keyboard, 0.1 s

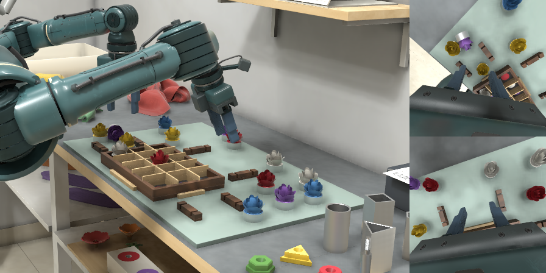R 57 421 1436, 33 93 17, 46 0 -89, 52. L -186 403 1575, 0 100 0, 93 0 -36, 53. Base. Camera 514, 1 29 96, 100 -2 0

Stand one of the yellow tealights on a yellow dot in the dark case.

R> d21 f1 s1 e2 j1 L> a11 f5 w8 e4
